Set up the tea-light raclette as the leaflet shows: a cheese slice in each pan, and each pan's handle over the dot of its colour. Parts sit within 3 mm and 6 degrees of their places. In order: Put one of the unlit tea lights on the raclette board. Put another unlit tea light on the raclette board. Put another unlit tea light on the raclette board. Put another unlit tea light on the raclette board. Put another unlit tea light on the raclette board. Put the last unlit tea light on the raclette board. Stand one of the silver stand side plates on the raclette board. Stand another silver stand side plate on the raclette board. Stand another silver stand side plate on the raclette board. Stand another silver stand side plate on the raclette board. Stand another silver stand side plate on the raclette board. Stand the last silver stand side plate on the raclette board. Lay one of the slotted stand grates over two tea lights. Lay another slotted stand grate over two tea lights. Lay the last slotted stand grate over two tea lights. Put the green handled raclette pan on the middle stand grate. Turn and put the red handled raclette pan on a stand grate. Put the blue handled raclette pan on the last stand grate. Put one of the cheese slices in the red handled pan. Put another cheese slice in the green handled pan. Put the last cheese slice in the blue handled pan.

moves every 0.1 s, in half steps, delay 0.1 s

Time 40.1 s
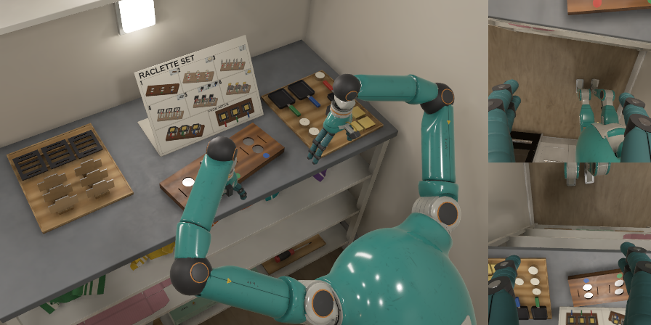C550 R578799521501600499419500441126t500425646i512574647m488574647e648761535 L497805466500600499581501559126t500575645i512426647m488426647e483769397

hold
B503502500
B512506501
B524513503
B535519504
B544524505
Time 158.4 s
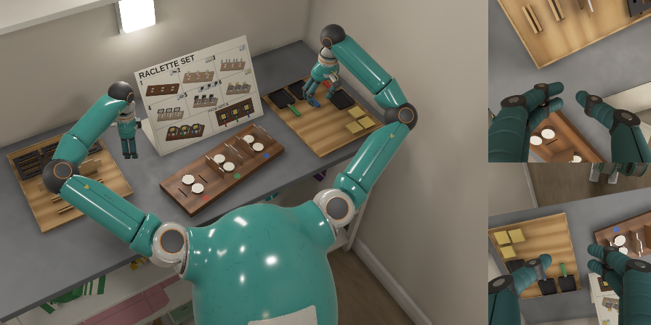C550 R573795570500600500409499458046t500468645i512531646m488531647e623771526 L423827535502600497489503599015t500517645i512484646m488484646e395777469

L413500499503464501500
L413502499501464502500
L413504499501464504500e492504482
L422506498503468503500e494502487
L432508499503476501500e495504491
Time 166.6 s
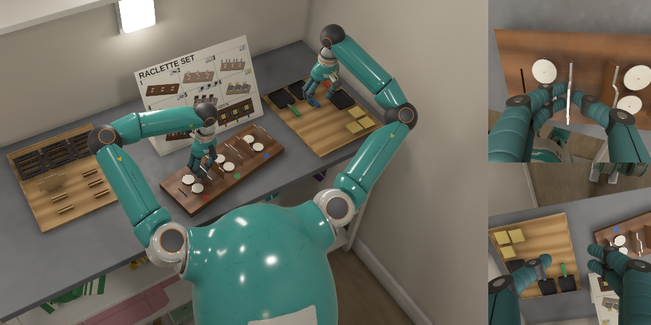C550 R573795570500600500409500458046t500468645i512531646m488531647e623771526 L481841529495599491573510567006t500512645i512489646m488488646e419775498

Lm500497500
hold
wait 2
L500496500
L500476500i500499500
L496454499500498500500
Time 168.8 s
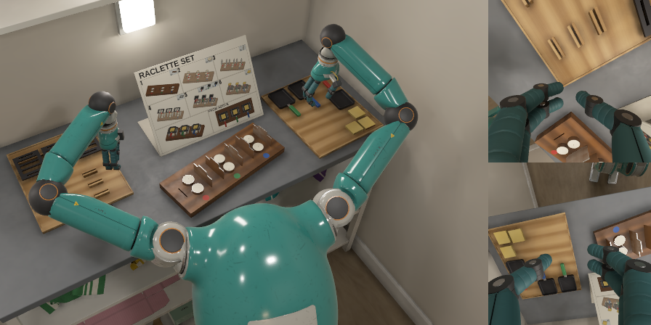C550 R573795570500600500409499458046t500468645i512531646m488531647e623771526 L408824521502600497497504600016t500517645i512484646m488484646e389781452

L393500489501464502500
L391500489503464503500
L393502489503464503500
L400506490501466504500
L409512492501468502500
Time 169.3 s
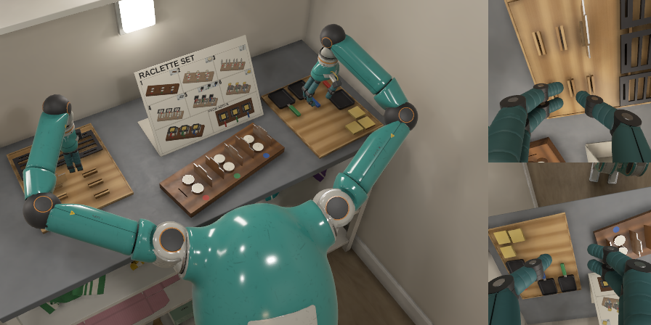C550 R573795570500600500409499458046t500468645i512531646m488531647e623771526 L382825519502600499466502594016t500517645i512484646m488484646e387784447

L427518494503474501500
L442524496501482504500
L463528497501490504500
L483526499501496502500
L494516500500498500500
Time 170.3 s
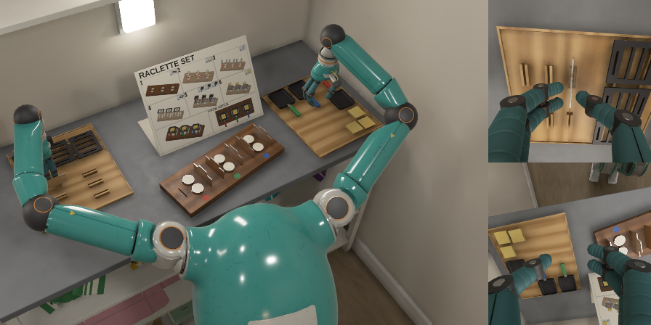C550 R573795570500600500409500458046t500468645i512531646m488531647e623771526 L363832517500600500446500584016t500517645i512484646m488484646e386787447

L502536506e500502500
L501536502e501500496
L500528500
L499520498
L500510500
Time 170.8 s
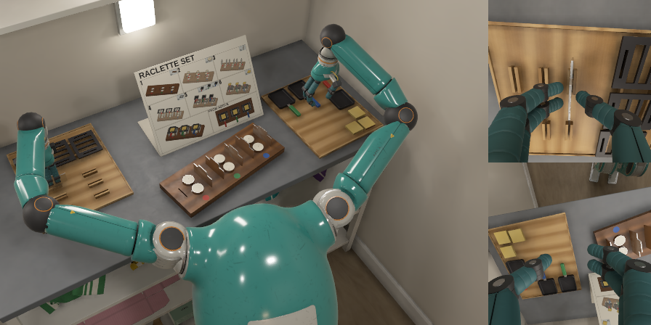C550 R573795570500600500409500458046t500468645i512531646m488531647e623771526 L363841517500600500447500585016t500517645i512484646m488484646e386788447

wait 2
L500500500
Lt500497500i500503500m500504500
Li500504500m500505500
Lt500496500
Lt500496500i500504500m500505500
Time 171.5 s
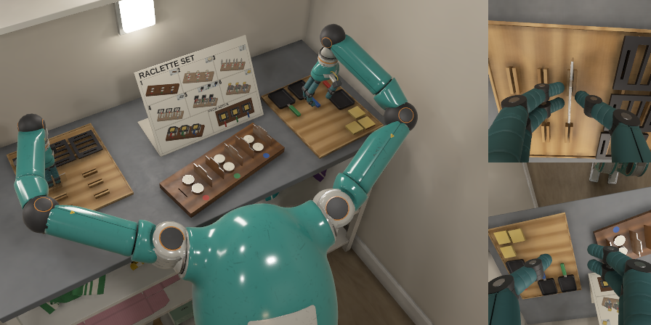C550 R573795570500600500409500458046t500468645i512531646m488531647e623771526 L363842518500600500447500585012t500515645i512486646m488487647e386788447

Li500504500m500505500
Lt500497500i500504500m500505500
Lt500496501i500504500m500505500
Li500504501
Lt500501500i500504500m500500499
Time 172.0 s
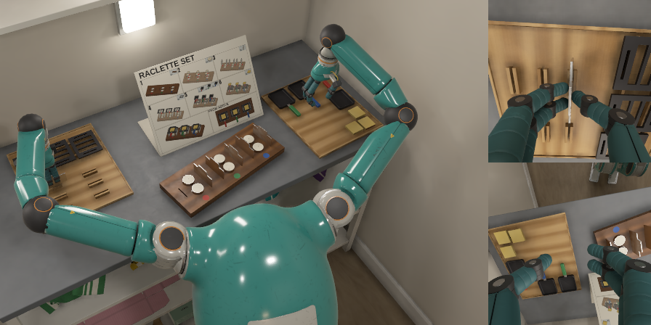C550 R573795570500600500409500458046t500468645i512531646m488531647e623771526 L363842518500600500447500585001t500510645i512491646m488493647e386788447

Lt500495497i500503498m500506497
Lt500484491i500511494m500514493
Lt500474485i500517490m500520490
Lt500473484i500519490m500521489
hold
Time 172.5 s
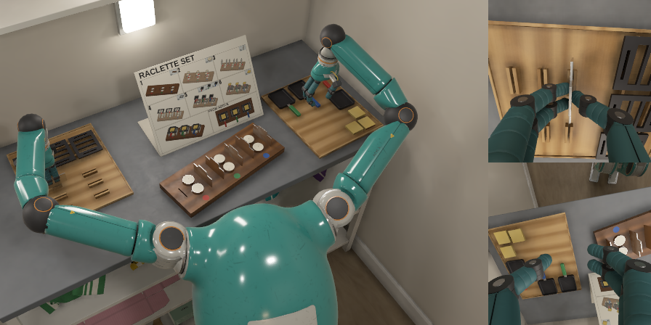C550 R573795570500600500409500458046t500468645i512531646m488531647e623771526 L363842518500600500447500585000t500509645i512494646m488495646e386788447

L500496500t500475485
L500478500
L504458501500502500500
L525446498500512500500
L550442498498522501500
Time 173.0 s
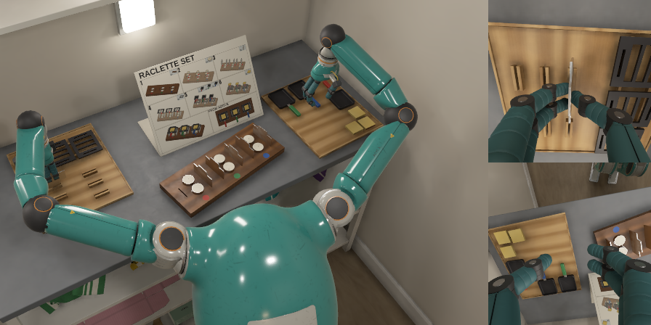C550 R573795570500600500409500458046t500468645i512531646m488531647e623771526 L363837518500600500448500585000t500508644i512494646m488495646e386787447

L571456498498530501500
L585472497497536499500
L591488496497536499500
L594496497497536499500
L592498497497536499500
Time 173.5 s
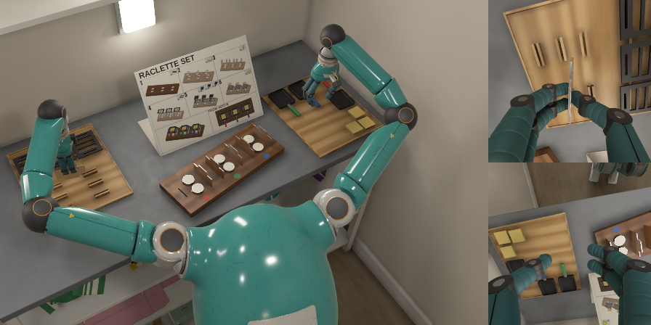C550 R573795570500600500409500458046t500468645i512531646m488531647e623771526 L383827517500600499473501596000t500508644i512494646m488495646e387785445

L594500497496536499500e505486509
L592500497496536499500
L592500497497536499500
L593502495497536499500
L591500496497536499500
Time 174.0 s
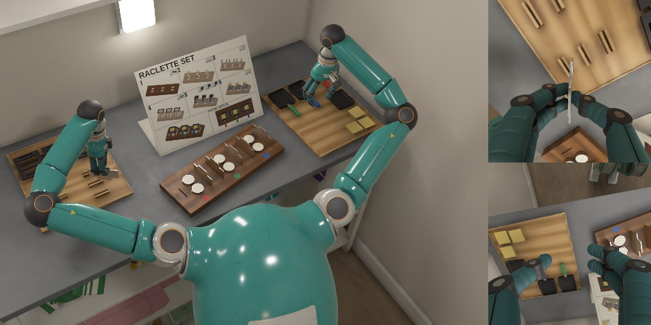C550 R573795570500600500409500458046t500468645i512531646m488531647e623771526 L408827516499600496508504600000t500508644i512494646m488495646e388782448

L594500497497536499500
L594500497497536499500
L592500497496536499500e521474546
L592500497496536501500
L592498497498536501500
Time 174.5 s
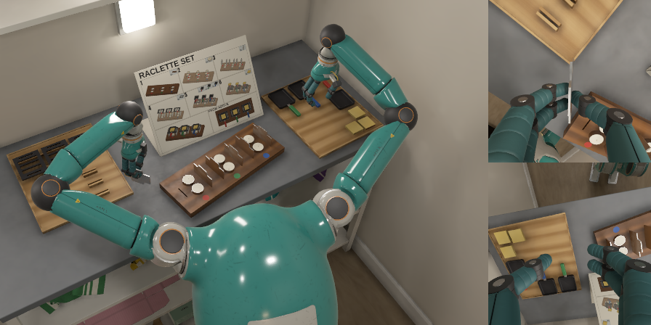C550 R573795570500600500409500458046t500468645i512531646m488531647e623771526 L434827515497600494541507591000t500508644i512494646m488495646e392778459

L591500496498536501500
L589504496498534501500
L585508496498532501500
L573514497497524499500e536482547
L554522497499514498500e528490535
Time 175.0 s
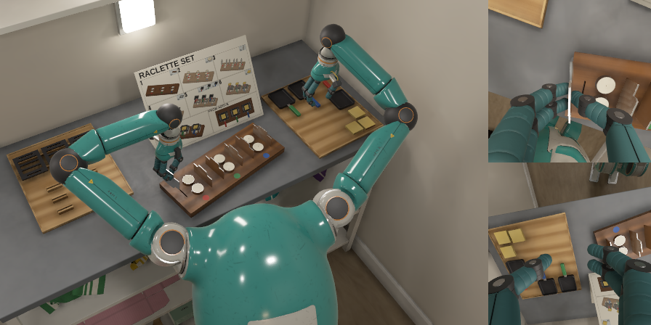C550 R573795570500600500409500458046t500468645i512531646m488531647e623771526 L458828514493600494568510572000t500508644i512494646m488495646e401772475

L527526500
L508528499
L500518500
hold
hold
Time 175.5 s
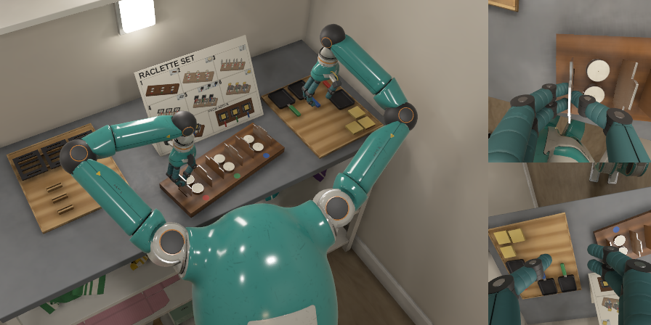C550 R573795570500600500409500458046t500468645i512531646m488531647e623771526 L466834514493600494573509568000t500508644i512494646m488495646e405772481

L500500500
L500504500500504500500
L502508499500506500500
L502510499500504500500
L500510500500502500500
L500512500
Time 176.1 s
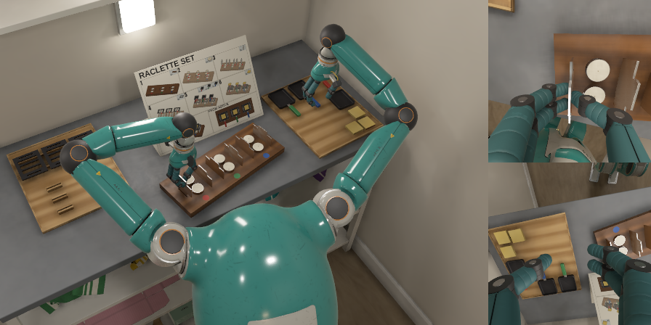C550 R573795570500600500409500458046t500468645i512531646m488531647e623771526 L466836514493600494575509566000t500508644i512494646m488495646e405772481

L500512500
L498510501499500498500
L498510501
L498510501497500499500
L498508501497500499500
